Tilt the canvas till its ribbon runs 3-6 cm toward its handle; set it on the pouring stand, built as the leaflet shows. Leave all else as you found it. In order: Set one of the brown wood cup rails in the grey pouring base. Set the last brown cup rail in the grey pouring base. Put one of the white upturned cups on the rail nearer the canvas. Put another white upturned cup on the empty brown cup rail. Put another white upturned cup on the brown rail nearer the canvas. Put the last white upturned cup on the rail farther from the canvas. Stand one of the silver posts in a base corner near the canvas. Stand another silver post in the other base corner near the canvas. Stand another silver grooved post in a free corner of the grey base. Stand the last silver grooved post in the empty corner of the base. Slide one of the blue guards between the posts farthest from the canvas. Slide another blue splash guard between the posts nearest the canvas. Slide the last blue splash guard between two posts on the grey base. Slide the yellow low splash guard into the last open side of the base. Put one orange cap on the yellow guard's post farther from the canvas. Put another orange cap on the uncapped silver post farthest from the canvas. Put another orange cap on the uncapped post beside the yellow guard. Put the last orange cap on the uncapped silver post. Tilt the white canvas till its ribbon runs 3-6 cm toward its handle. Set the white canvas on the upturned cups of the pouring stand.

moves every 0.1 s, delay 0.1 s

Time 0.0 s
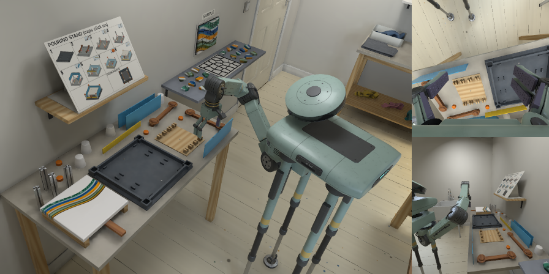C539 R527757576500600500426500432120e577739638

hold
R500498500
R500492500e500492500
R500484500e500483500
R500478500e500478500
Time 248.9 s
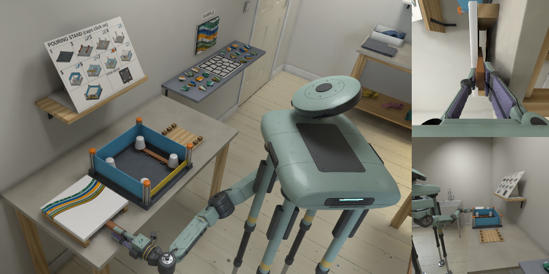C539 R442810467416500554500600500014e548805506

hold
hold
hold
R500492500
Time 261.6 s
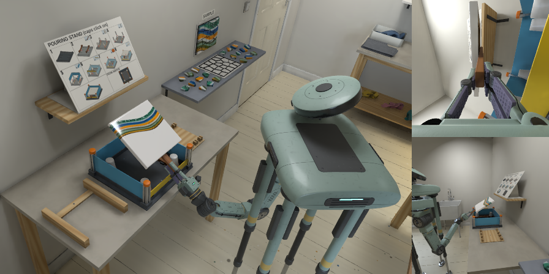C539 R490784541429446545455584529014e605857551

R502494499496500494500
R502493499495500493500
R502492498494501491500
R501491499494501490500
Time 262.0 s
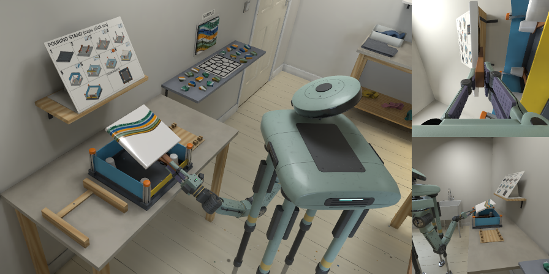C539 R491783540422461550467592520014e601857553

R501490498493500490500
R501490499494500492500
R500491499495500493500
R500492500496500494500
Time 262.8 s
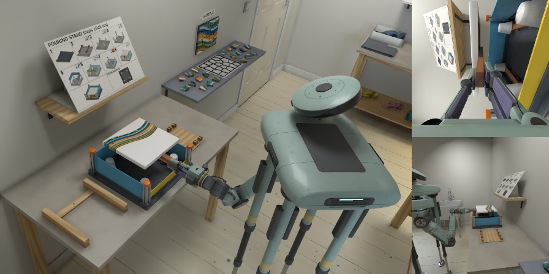C539 R491778540416497554497600502014e576847557

R500498500
hold
hold
R501507500
R502515499
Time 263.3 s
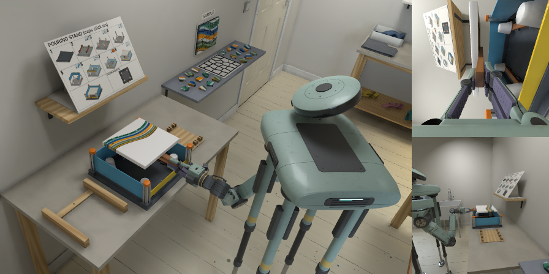C539 R491778540416497554497600502014e576846557

R502524499501500502500
R501528500
R500528500
R500523500
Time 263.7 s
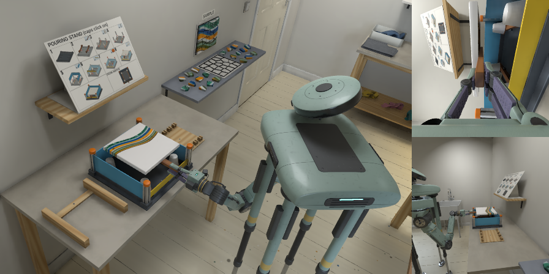C539 R492788539416496554496600502014e587852555

R500518500
R500516500
R500513500
R501509500
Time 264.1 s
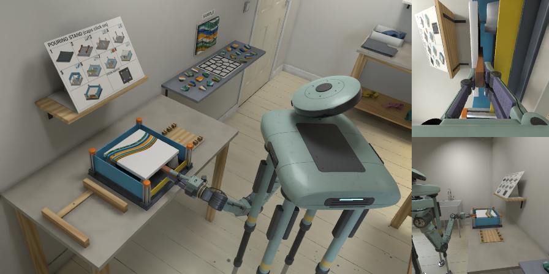C539 R492797539416496554497600502014e597856552

R500507500
R500505500
R500503500501500501500
hold
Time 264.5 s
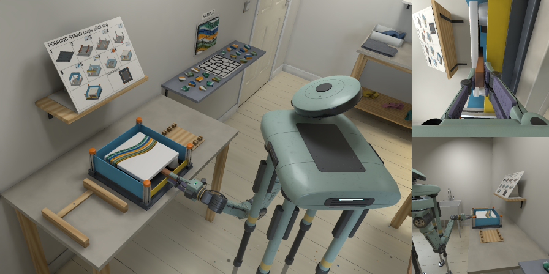C539 R492801540416496554497600502014e602857549

hold
R500500500499500499512
hold
hold
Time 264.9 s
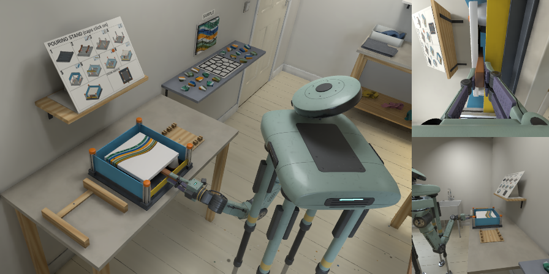C539 R492801540416498554498600501014e601857550

hold
hold
hold
hold
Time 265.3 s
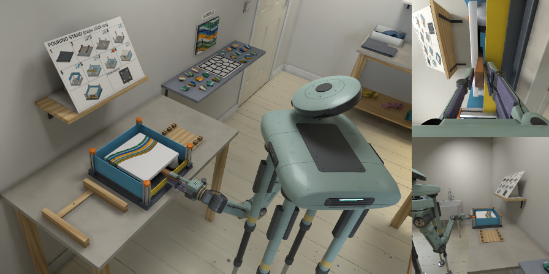C539 R492801540416497554498600501026e601857550

Re497500506
Re495499510
R500500500e495499509
R504500497
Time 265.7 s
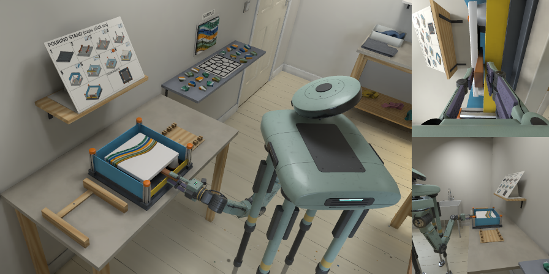C539 R492801540416497554497600501026e600857552

R508500494
R511500492
R514500491
R515500490
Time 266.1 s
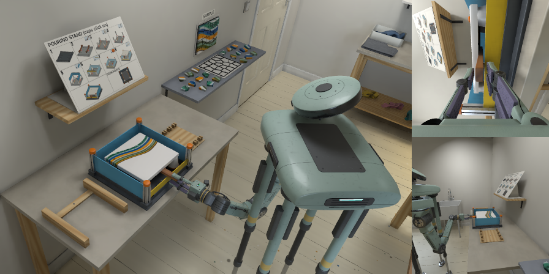C539 R497801536416498554498600501026e603857549

R516500489
R510500493
R503500498e499500504
Re491498514
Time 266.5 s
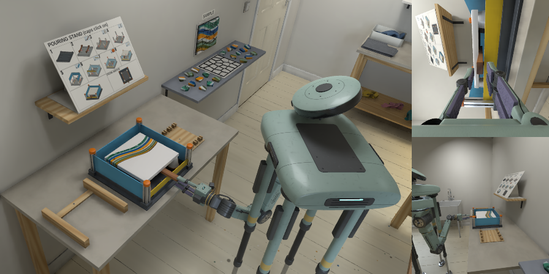C539 R501801533416497554498600501026e608858546

Re486497520
Re482496524
R500500500500500500500e479494527
R500500500e477491529
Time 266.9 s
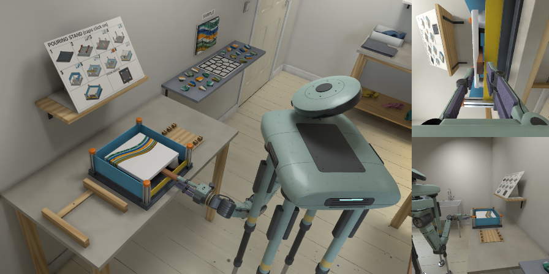C539 R501801534416497554497600501026e602857554

Re475489529
R500500500500500500534e475487528
R506500496e483491517
R515499490e496498501
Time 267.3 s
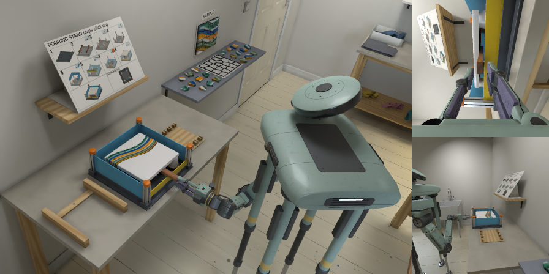C539 R501801533416496554497600501030e591852566

R520494486e497501492
R520488486e490498492
R516486489e487497492
R510488493
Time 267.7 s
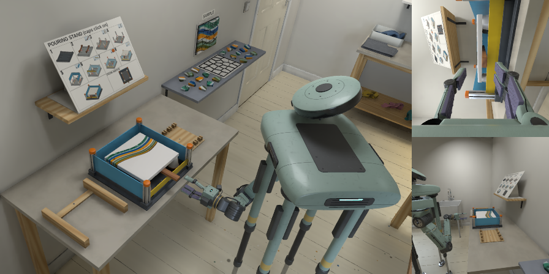C539 R510797528416497553497600501060e588851565

R505492497
hold
hold
hold
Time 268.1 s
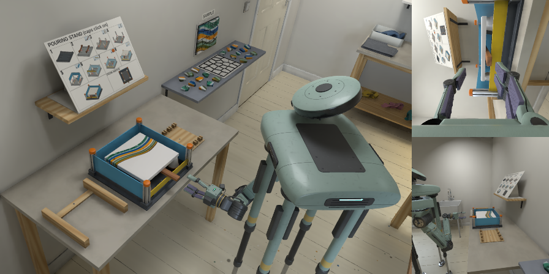C539 R512795527416497554497600501060e585851563

hold
hold
hold
hold
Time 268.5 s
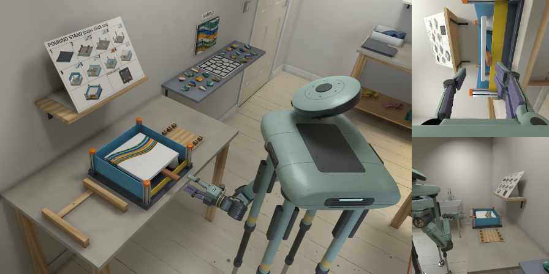C539 R512795527416497554497600501060e585851563

hold
hold
hold
hold
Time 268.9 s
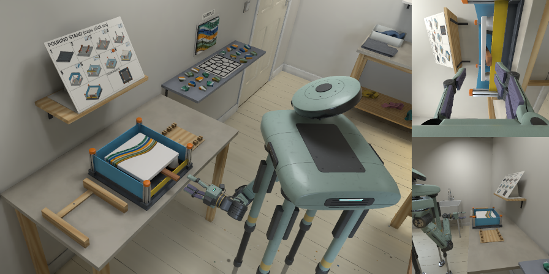C539 R512795527416497554497600501060e585851563

done
